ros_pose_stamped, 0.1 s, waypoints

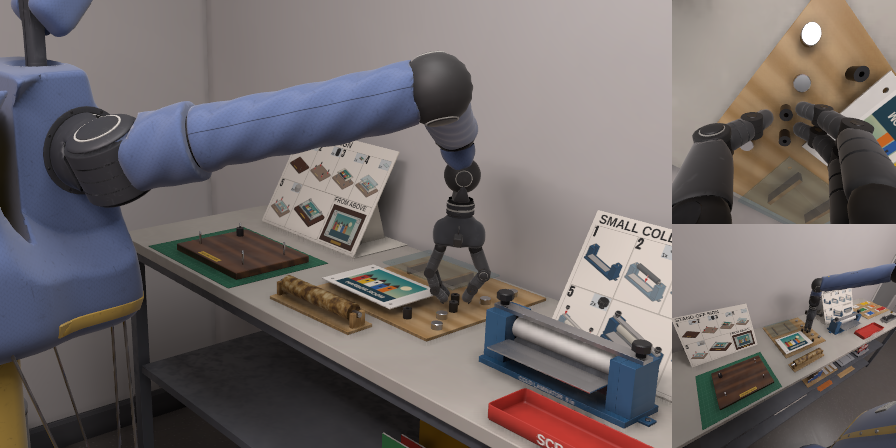R 781 -425 51, -1 0 -100, -57 82 1, 27, tips 0 -26 177, 15 24 178, -15 24 178. Camera -678 -1639 766, 64 71 -29, 74 -67 1
pose: {position: {x: 0.7812, y: -0.4249, z: 0.0507}, orientation: {x: 0.300, y: -0.954, z: -0.002, w: 0.003}}
gripper: {position: 0.0273}
thumb: {thumb_x: 0.0000, thumb_y: -0.0257, thumb_z: 0.1771}
index: {index_x: 0.0152, index_y: 0.0242, index_z: 0.1781}
middle: {middle_x: -0.0152, middle_y: 0.0239, middle_z: 0.1784}

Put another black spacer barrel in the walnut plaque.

pose: {position: {x: 0.7810, y: -0.4244, z: 0.0328}, orientation: {x: 0.301, y: -0.954, z: -0.002, w: 0.001}}
gripper: {position: 0.0272}
thumb: {thumb_x: 0.0000, thumb_y: -0.0258, thumb_z: 0.1771}
index: {index_x: 0.0152, index_y: 0.0243, index_z: 0.1780}
middle: {middle_x: -0.0152, middle_y: 0.0237, middle_z: 0.1783}
